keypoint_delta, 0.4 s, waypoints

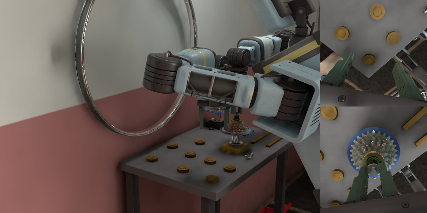R 292 456 1609, 0 100 -1, 93 0 37, 21. L 176 448 1396, -1 100 0, 99 1 -13, 70. Base. Camera 620, 0 26 97, 100 1 0

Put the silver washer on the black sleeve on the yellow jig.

R500506500510500504489500495 L525524515466500510539500511
